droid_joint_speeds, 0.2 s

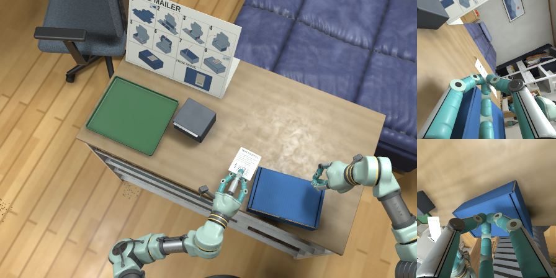R joints 85 36 -76 74 -110 100 -18, 606 -175 879, 4 40 -91, -91 -36 -21, 0, tips 0 -8 147, 6 4 147, -7 4 147. L joints 39 29 -55 128 11 -83 -99, 574 72 896, 95 -25 -17, 16 -4 99, 0, tips 0 8 147, 6 -4 146, -5 -4 146. Torso joints 249. Base. Camera 267 112 2052, 33 7 -94, 19 -98 0

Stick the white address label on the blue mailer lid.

[0.00, 0.00, 0.00, 0.00, 0.00, 0.00, 0.00, 1.00, 0.000, 0.000, 0.000, 0.000, 0.000, 0.000, 0.000, 0.000, 0.000, -0.13, -0.79, -0.21, -0.09, -0.27, -0.75, 0.02, 1.00, 0.000, 0.000, 0.000, 0.000, 0.000, 0.000, 0.000, 0.000, 0.000, 0.000, 0.000, 0.000, 0.00]
